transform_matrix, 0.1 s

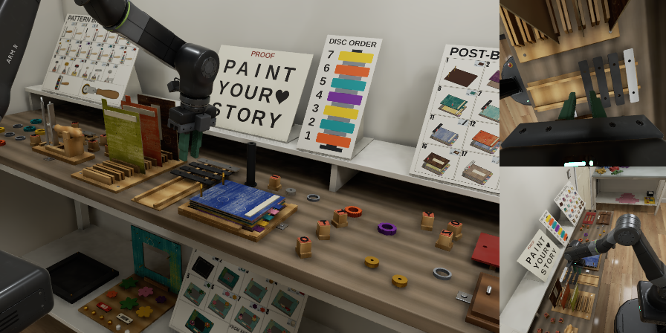R 601 -106 81, 0 15 -99, 97 -24 -3, 26. Base. Camera -243 -716 462, 82 43 -37, 47 -88 2
matrix: 0.242 0.970 0.004 0.601 0.960 -0.240 0.146 -0.106 0.143 -0.031 -0.989 0.081; gripper: 0.026
base: 0.000 0.000 0.000

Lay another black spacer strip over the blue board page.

matrix: 0.129 0.992 0.000 0.610 0.991 -0.129 0.031 -0.104 0.031 -0.004 -1.000 0.063
